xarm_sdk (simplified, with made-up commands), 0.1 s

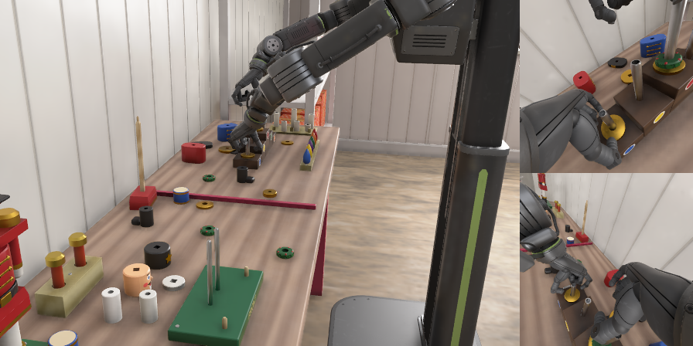R 511 -194 161, -22 29 -93, 84 55 -2, 30, tips 12 10 91, 13 69 92, 5 36 62, -8 34 55, -18 33 50. L 499 -104 47, -16 -28 -95, -98 18 11, 28, tips 12 -12 91, 13 -67 92, 6 -38 54, -9 -35 48, -18 -35 44. Base. Camera 196 1318 507, 17 -92 -34, -98 -19 1
right.set_servo_cartesian([510.6, -193.8, 161.4, -178.5, -21.3, 122.6])
right.set_gripper_position(321)
right.move_thumb(12.3, 9.6, 90.7)
right.move_index(13.0, 69.0, 91.5)
right.move_middle(5.3, 36.4, 62.4)
right.move_ring(-8.4, 34.0, 55.4)
right.move_little(-18.0, 32.9, 50.0)
left.set_servo_cartesian([498.7, -103.9, 46.9, 173.3, -17.3, -98.3])
left.set_gripper_position(299)
left.move_thumb(11.7, -11.6, 90.6)
left.move_index(12.9, -67.5, 92.1)
left.move_middle(5.6, -37.6, 54.0)
left.move_ring(-8.7, -35.1, 48.3)
left.move_little(-18.2, -34.7, 43.6)
base.move(0.0, 0.0, 0.0)

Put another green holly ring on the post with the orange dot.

right.set_servo_cartesian([521.6, -157.4, 142.4, -178.4, -20.9, 115.8])
right.set_gripper_position(326)
right.move_thumb(12.0, 9.9, 90.2)
right.move_middle(5.4, 36.2, 61.8)
right.move_ring(-8.4, 34.1, 55.4)
right.move_little(-18.0, 33.0, 49.8)
left.set_servo_cartesian([498.7, -61.0, 75.9, 173.8, -17.1, -95.0])
left.set_gripper_position(368)
left.move_thumb(12.0, -7.1, 92.6)
left.move_index(12.3, -71.7, 94.0)
left.move_middle(5.6, -37.1, 58.5)
left.move_ring(-8.7, -35.1, 50.7)
left.move_little(-18.1, -34.2, 46.0)
